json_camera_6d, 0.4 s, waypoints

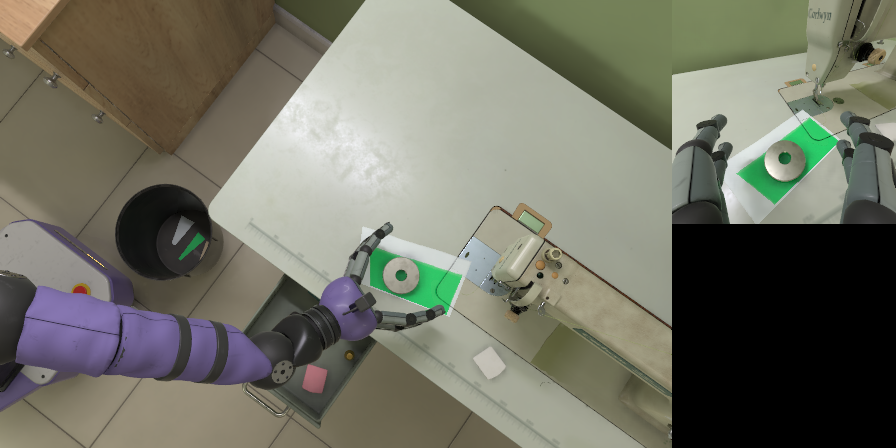R 106 76 919, 78 -42 47, 52 85 -11, 126, tips 18 -72 147, 18 72 147, -18 72 147, -18 -72 147. Camera 1742, 0 -13 -99
{"arm": {"position": [0.106, 0.076, 0.919], "rotation": [0.351, -0.331, -0.876, 0.521, 0.846, -0.110], "gripper": 0.126, "thumb": [0.018, -0.072, 0.147], "index": [0.018, 0.072, 0.147], "middle": [-0.018, 0.072, 0.147], "ring": [-0.018, -0.072, 0.147]}}

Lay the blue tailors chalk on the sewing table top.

{"arm": {"position": [0.065, 0.108, 0.908], "rotation": [0.443, -0.435, -0.784, 0.584, 0.803, -0.115], "gripper": 0.110, "thumb": [0.018, -0.062, 0.147], "index": [0.018, 0.062, 0.147], "middle": [-0.018, 0.061, 0.146], "ring": [-0.018, -0.062, 0.146]}}
